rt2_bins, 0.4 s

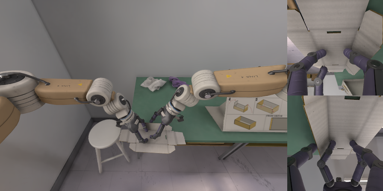R 403 -37 45, -1 50 -86, -100 3 3, 72, tips 0 -44 146, 0 44 147. L 384 -8 18, -1 -50 -86, 100 -3 0, 34, tips 0 25 146, 0 -25 147. Base. Camera 121 1 466, 79 1 -61, 1 -100 0

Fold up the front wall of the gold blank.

0 84 129 122 126 78 127 107 128 125 129 128 128 128 128 128 128 128 128 128 179 128 129 129 128 128 128 128 128 128
